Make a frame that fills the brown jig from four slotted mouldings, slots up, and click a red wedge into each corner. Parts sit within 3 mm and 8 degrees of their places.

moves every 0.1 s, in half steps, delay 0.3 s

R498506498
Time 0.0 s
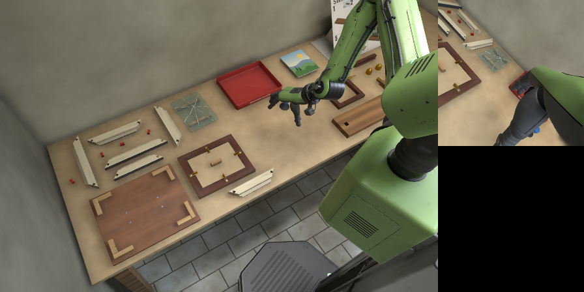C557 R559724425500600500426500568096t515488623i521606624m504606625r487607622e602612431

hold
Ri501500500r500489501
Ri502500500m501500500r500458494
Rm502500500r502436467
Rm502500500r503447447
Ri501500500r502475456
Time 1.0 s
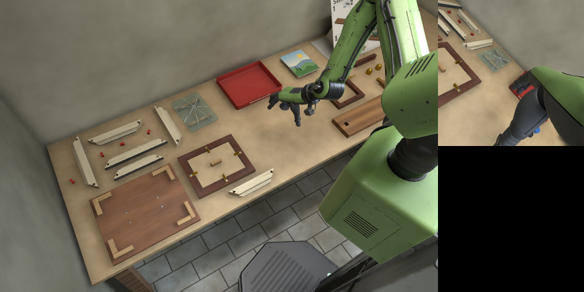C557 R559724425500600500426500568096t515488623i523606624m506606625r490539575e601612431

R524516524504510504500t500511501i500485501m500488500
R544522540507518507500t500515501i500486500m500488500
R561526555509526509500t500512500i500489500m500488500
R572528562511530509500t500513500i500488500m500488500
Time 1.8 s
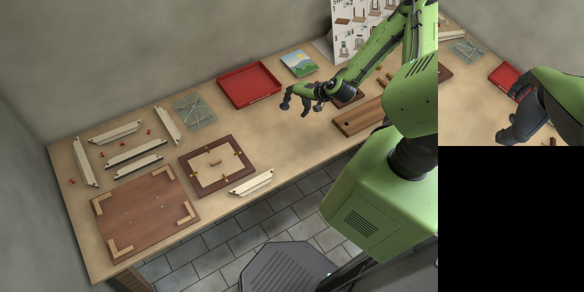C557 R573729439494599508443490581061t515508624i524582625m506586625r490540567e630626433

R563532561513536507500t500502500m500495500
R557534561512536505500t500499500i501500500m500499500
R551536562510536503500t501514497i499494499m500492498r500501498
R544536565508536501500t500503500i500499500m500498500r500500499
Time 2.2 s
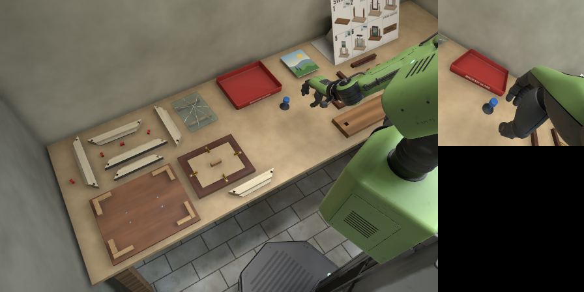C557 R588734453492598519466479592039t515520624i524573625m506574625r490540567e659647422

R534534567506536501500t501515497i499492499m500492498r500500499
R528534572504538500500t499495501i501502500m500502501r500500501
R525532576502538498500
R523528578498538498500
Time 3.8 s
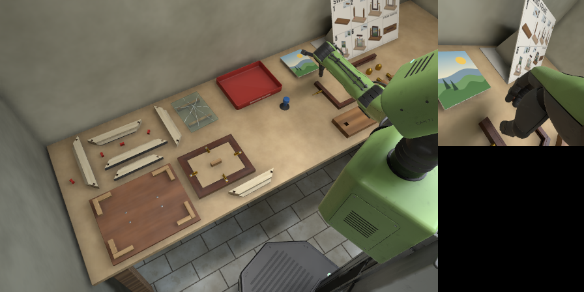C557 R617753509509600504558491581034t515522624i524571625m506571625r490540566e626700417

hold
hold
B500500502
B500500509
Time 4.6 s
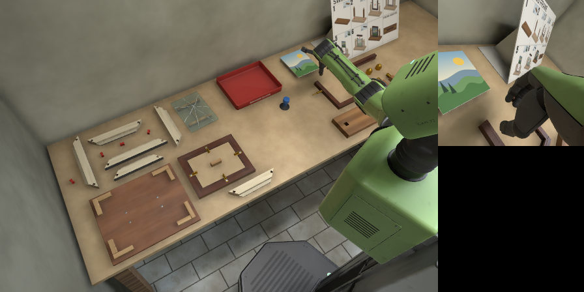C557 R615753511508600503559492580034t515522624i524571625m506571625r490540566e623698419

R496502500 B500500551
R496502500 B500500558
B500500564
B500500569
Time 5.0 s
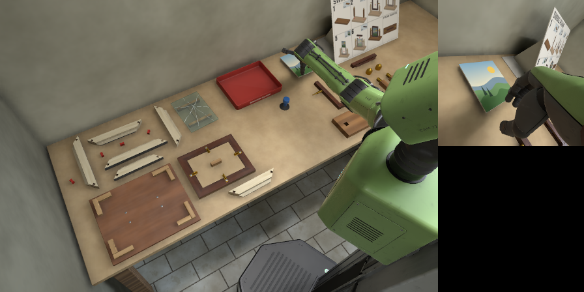C557 R596753512508600504551492586034t515522624i524571625m506571625r490540566e612698422

B500500574
R496502498 B500500578
B500500581
B500500582
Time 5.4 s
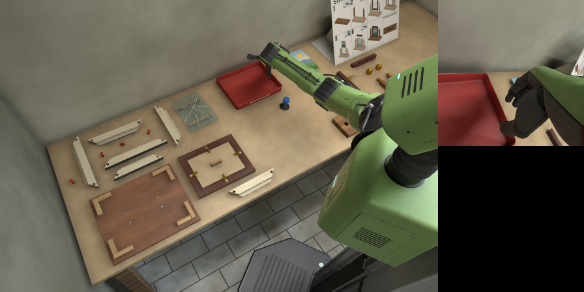C557 R553753508507600506532493595034t515522624i524571625m506571625r490540566e591698423

B500500584
B500500584
R498502500 B500500583
B500500580
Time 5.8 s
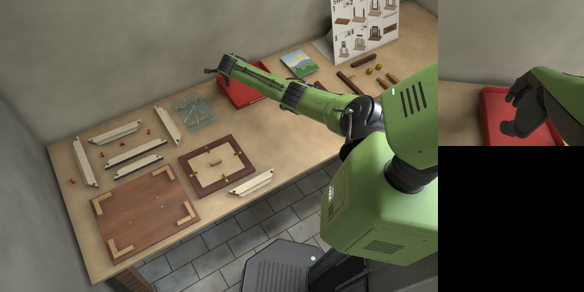C557 R512753495505600507511493599034t515522624i524571625m506571625r490540566e564698420

B500500577
B500500574
B500500569
B500500563
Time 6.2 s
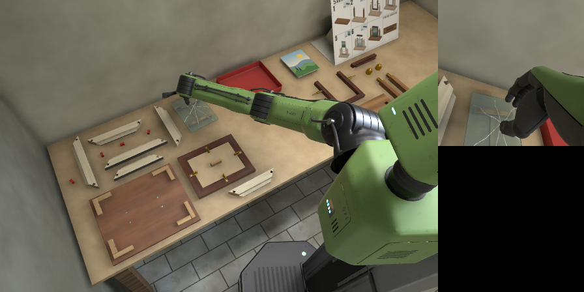C557 R465753466503600508484493598034t515522624i524571625m506571625r490540566e538698410

B500500557
R500504502 B500500551
B500500543
B500500534
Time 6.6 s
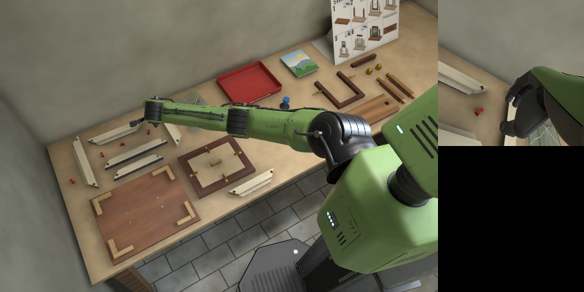C557 R436753438502600509464493593034t515522624i524571625m506571625r490540566e519698396

R498502500 B500500526
B500500517
R500502502 B500500508
hold
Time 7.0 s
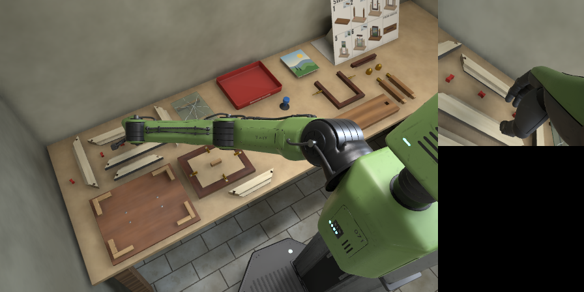C557 R422753418501600509454492588034t515522624i524571625m506571625r490540566e508698386

hold
hold
hold
R498516500
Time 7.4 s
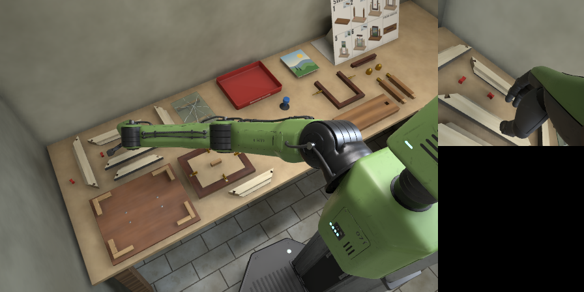C557 R420753415500600509452492587034t515522624i524571625m506571625r490540566e506698383

R498530504498500500500
R499538506496500500500
R499540506496500500500
R498534504496500500500
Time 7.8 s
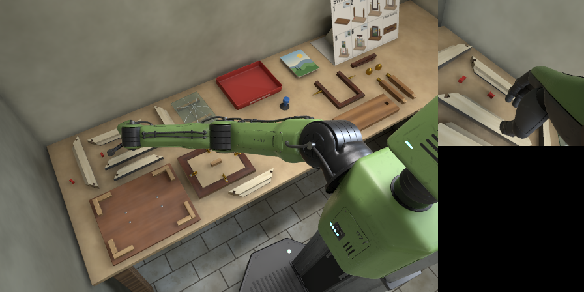C557 R420755415500600509452493587034t515522624i524571625m506571625r490540566e506698383

R498524504
R500514502
hold
hold
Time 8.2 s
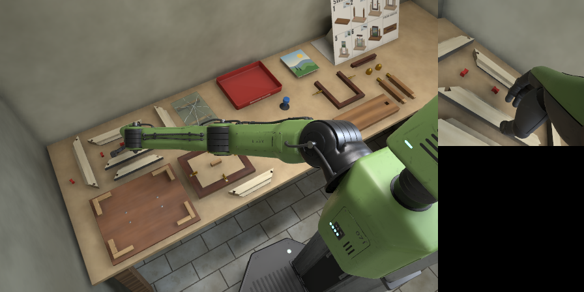C557 R420762416500600505452495587034t515522624i524571625m506571625r490540566e504698381

R498502500500500500500
R498504500
R496510500
R496518500498500500500
R496526500496500500500
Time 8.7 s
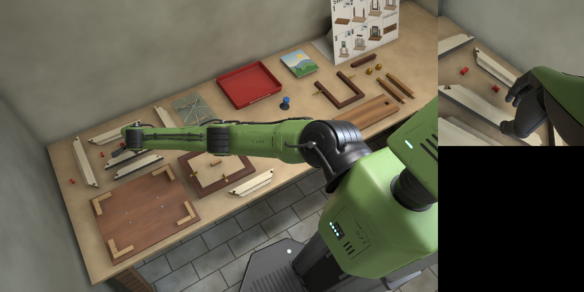C557 R420763417500600505451496587034t515522624i524571625m506571625r490540566e504698380

R496530500494500501500
R496530500494500501500
R498528500t500504500i500497500m500496500
R500522500496500500500t500505500i500496500m500495500e489492491
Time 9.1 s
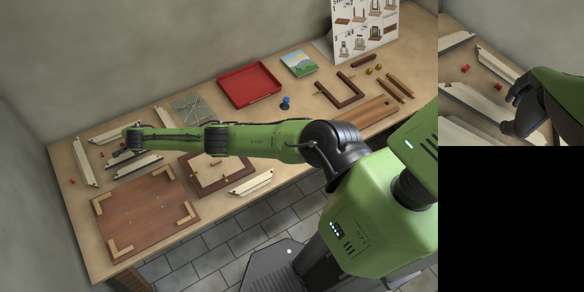C557 R420766417500600503451498587034t515522624i524571625m506571625r490540566e502697379

R500516500m500495500e489486491
R498506498498500502500t500504500i500496500m500495500e494490497
Rt500499500i500496500m501500500
Rt501500500i499501500m500499499
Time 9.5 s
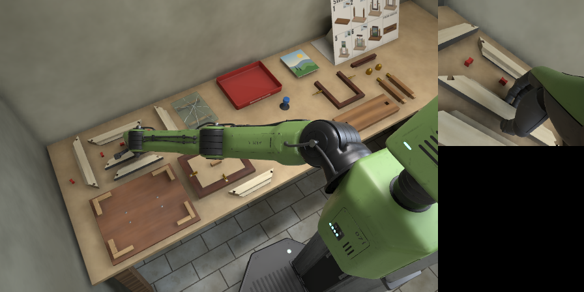C557 R420771417500600499451501587027t515525624i524568625m506567625r490540566e499696376

R498506500t501507499i499499500m500497499r500500499
Rt501514497i499497499m500493498r500500497
Rt501518495i499493498m500492497
Rm500492497r500500497
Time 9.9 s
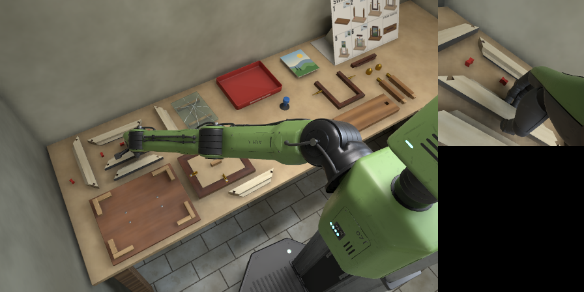C557 R420771417499600499451501587027t515525624i524567625m506566625r490540566e498695376

Rt501517495i499492498m499490496r500500497
Rm499490497
Rr500500497
Rr500501497
hold
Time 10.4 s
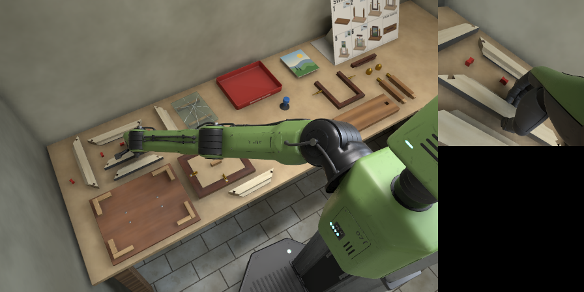C557 R420772417499600499451501587023t515528624i523566625m507566625r490540563e498695376

Rr500501497
R498506500
hold
Rm500491497r500501499
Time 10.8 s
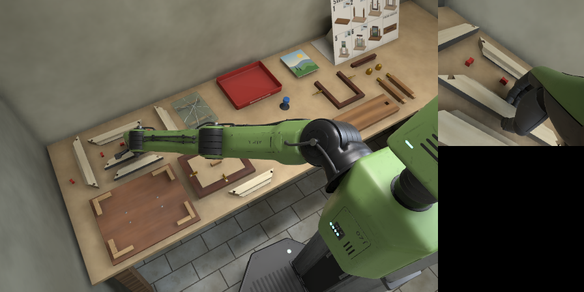C557 R420771417499600499451501587023t515528624i523566625m506566625r490541558e498695376

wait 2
R496500502502500500500
R496492502504500502500
R494480501506500503500
R498470498508500505500
R498462498508500505500
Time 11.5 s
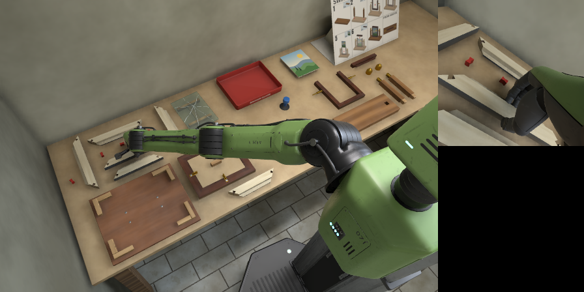C557 R420771417499600500451500587023t515528624i523566625m506566626r490543556e499695376

R500462496508500503500
R498474496
R498492498502500502500
hold
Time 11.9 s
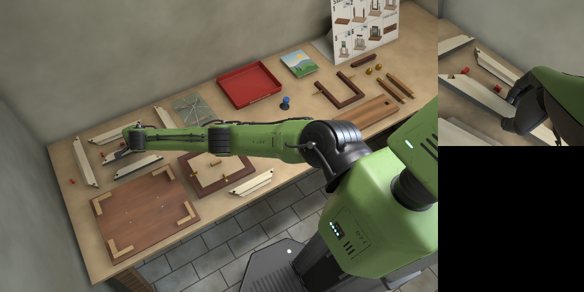C557 R420764417495600505451493587023t515528624i523566625m507566626r490543556e505699381

R498504498
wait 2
R498504496
hold
R498502496
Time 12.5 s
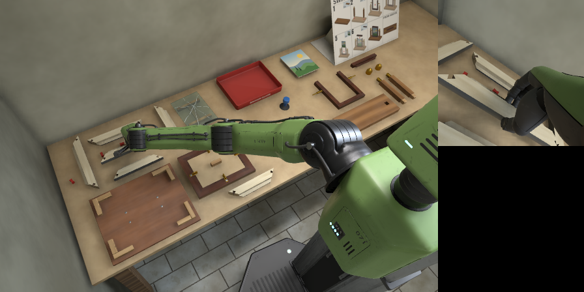C557 R420761417494600507451491587023t515528624i523566625m507566626r490543556e507699383

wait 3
R498500498
R498486498e498480498
R498470500e498464498
R500460500e498456500
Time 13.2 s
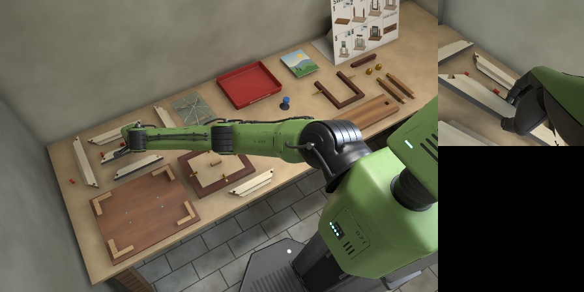C557 R420761416494600507451492587023t515528624i523566625m507566626r490543556e507700383

R500466498e498462500
R498482498e498476498
R498498498
hold
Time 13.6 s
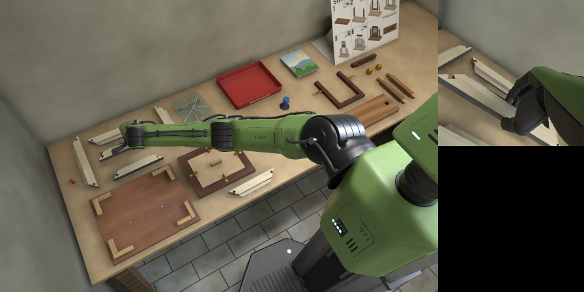C557 R420756416495600507451492587023t515528624i523566625m507566626r490543556e507694383

hold
hold
R502502498
R513504489500504500500
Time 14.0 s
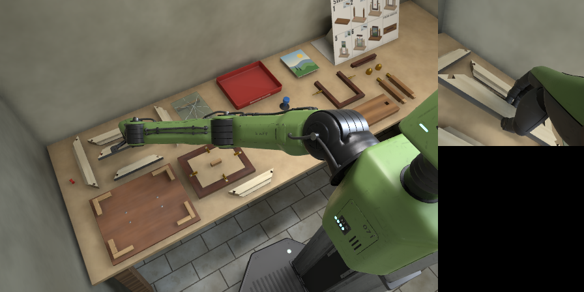C557 R420753416495600507451492587023t515528624i523566625m507566626r490543556e507691383

R528504476500508498500
R549504460502512498500
R566504448502514498500
R579502443502514500500
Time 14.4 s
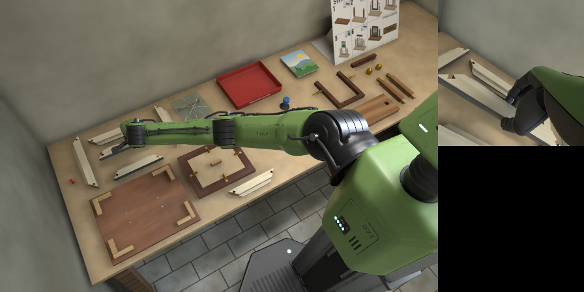C557 R422753415495600507453491588023t515528624i523566625m507566626r490543556e509692383

R585502441500516500500
R589502440500516498500
R589502442498516498500
R592502444498514498500
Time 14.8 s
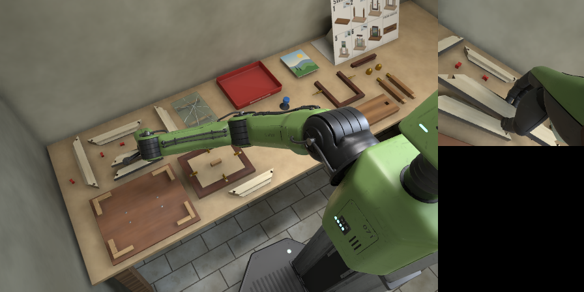C557 R437753405496600509462490592023t515528624i523566625m507566626r490543556e520697388

R592502446498514498500
R584502453496514500500
R573504458496512500500
R557504467496508498500
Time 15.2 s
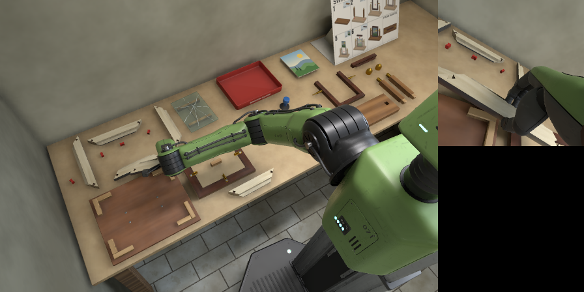C557 R457752393497600508472491596023t515528624i523566625m507566626r490543556e533701393

R542504476498506498500
R523504486
hold
hold
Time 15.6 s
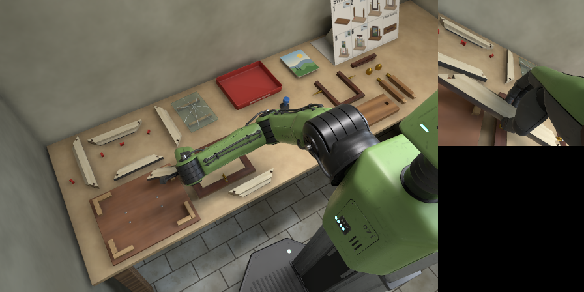C557 R472752386497600506479493598023t515528624i523566625m507566626r490543556e543702395

hold
B500500501
B503500510
B507500526
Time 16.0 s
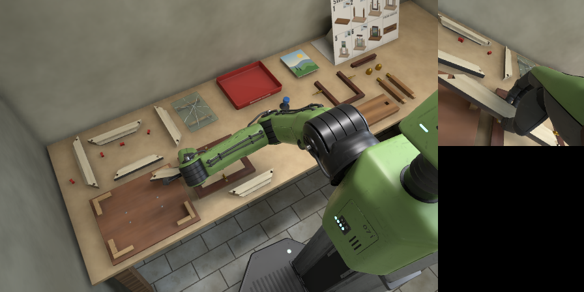C557 R474752385498600506480494598023t515528624i523566625m507566626r490543556e544703395

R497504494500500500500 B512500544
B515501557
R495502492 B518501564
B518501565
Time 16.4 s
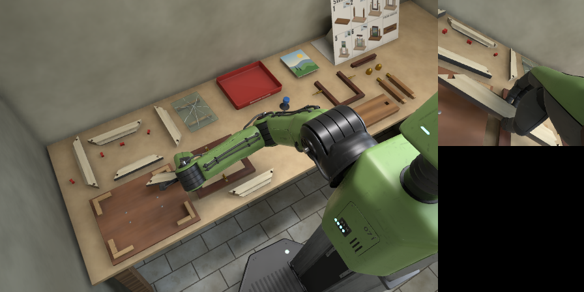C557 R469752379497600505475494597023t515528624i523566625m507566626r490543556e540703393

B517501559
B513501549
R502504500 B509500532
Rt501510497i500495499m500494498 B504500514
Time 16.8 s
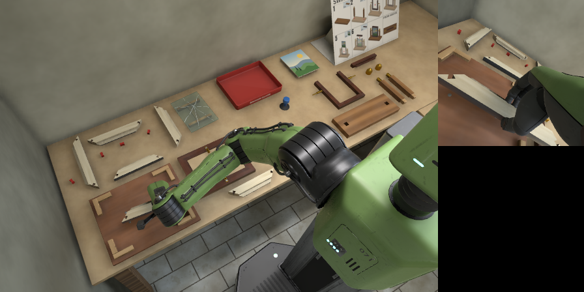C557 R451752350497600505458494591023t515528624i523566625m507566626r490543556e520703378

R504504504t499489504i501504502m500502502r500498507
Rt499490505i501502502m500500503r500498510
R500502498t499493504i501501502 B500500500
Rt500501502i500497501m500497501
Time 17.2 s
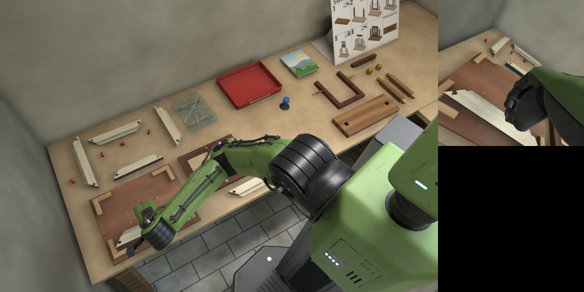C557 R445752337496600505451494587000t516544619i523558623m506557622r490543556e510703368

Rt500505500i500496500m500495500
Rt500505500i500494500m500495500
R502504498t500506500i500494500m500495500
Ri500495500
